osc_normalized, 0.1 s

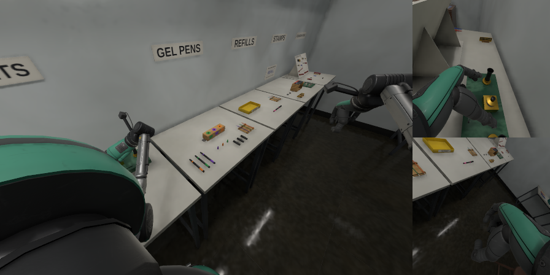R 728 -93 267, 0 -1 -100, 100 9 0, 26, tips 16 19 107, 16 76 108, 6 43 75, -10 40 66, -22 39 60. L 209 672 125, 1 70 -71, 100 2 3, 96, tips 15 11 123, 23 -102 125, 6 -102 126, -10 -40 66, -21 -39 60. Base. Head 35 37. Camera 84 50 580, 63 46 -62, 57 -82 -2

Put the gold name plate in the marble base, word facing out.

[0.000, 0.000, 0.000, 0.000, 0.000, 0.000, 0.44, 0.000, 0.000, 0.000, 0.000, 0.000, 0.000, 0.000, 0.000, 0.000, 0.000, 0.000, 0.000, 0.000, 0.000, 0.000, 0.000, 0.000, 0.000, 0.000, 0.000, 0.000, -1.00, 0.000, 0.000, 0.000, 0.000, 0.000, 0.000, 0.000, 0.000, 0.000, 0.000, 0.000, 0.000, 0.000, 0.000, 0.000, 0.000, 0.000, 0.000, 0.000, 0.000]
